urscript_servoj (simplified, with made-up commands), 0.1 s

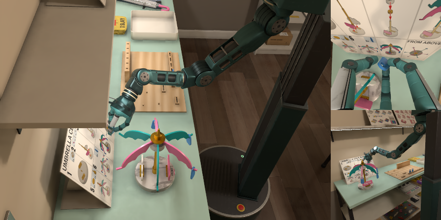R joints -29 42 63 40 -59 118, 613 380 174, 30 26 -92, -14 -94 -32, 17, tips 0 -29 152, 11 7 154, -7 4 152. Torso joints 743. Base. Camera 316 1183 1183, 8 -69 -72, -98 -19 7
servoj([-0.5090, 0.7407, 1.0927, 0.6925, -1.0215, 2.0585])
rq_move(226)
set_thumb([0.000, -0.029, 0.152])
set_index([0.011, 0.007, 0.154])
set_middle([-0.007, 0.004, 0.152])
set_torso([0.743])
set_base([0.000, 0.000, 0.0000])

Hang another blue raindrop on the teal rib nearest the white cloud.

servoj([-0.5211, 0.8008, 0.9675, 0.7054, -1.0248, 2.1419])
rq_move(251)
set_thumb([0.000, -0.029, 0.153])
set_index([0.008, 0.005, 0.152])
set_middle([-0.005, 0.002, 0.151])
set_base([0.000, 0.000, 0.0001])
